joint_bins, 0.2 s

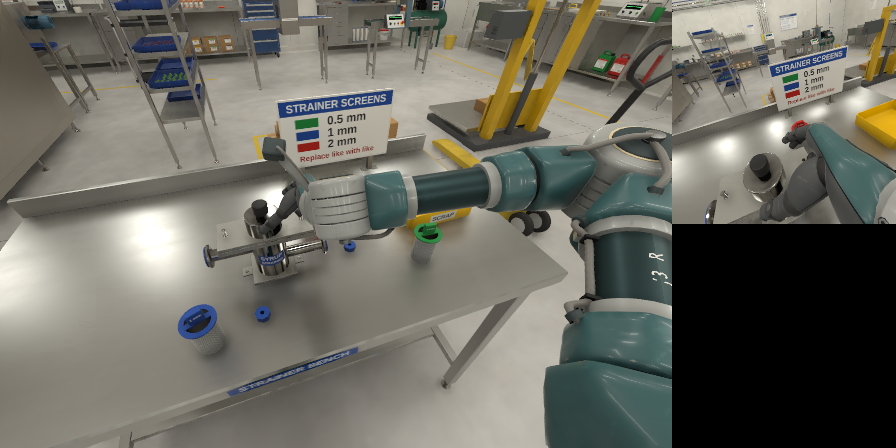R joints 105 51 -104 129 -141 67 -37, 552 -51 180, 41 59 -69, 82 -57 0, 91, tips 16 -5 124, 24 100 125, 6 100 125, -10 40 66, -21 39 60. Torso joints 670. Base. Camera 132 -30 517, 70 -23 -68, -31 -95 0

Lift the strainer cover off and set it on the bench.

120 117 127 120 119 128 134 207 128 138 130 128 123 129 128 124 128 128 129 127 128 128 127 128 128 128 128
